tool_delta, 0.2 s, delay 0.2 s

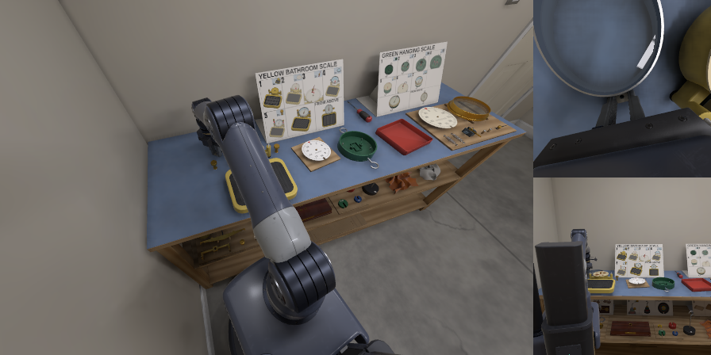R -224 662 654, 2 100 0, 90 -2 -43, 22. Base. Camera 675, 0 79 61, 100 0 0

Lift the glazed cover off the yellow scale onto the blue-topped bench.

R500501502500499500512 B500500500
